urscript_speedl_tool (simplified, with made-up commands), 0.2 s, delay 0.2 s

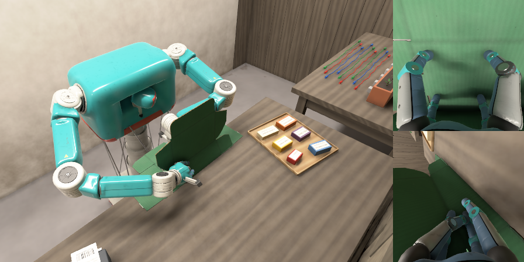R -44 829 689, 37 53 76, -79 62 -5, 0, tips 0 18 114, 18 0 130, 0 19 130, -18 0 131. L -103 882 770, 0 100 -1, 2 1 100, 112, tips 0 63 123, 63 0 123, 0 -63 123, -64 0 123. Base. Camera 1676, -1 67 74, 100 2 0

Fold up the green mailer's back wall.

right: speedl(in_tool([0.002, -0.001, -0.002, 0.03, 0.03, 0.03]), a=5)
right: rq_move(255)
right: set_thumb([0.000, -0.005, 0.000])
right: set_index([0.000, 0.000, 0.000])
right: set_middle([0.000, 0.000, 0.000])
right: set_ring([0.000, 0.000, 0.000])
left: speedl(in_tool([0.000, 0.000, 0.000, 0.00, 0.00, 0.00]), a=5)
left: rq_move(30)
left: set_thumb([0.000, 0.000, 0.000])
left: set_index([0.000, 0.000, 0.000])
left: set_middle([0.000, -0.005, -0.002])
left: set_ring([0.000, 0.000, 0.000])
set_base([0.000, 0.000, 0.00])
